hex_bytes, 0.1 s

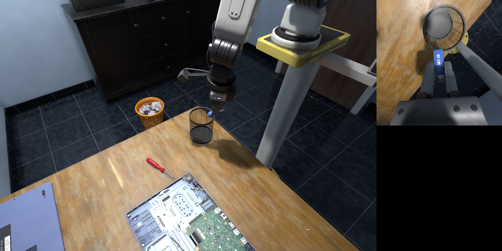R 70 396 448, -3 99 16, 19 -15 97, 17. Camera 551, -2 72 69, 100 2 0

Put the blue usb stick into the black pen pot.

89484F81A88F7D482FFFF
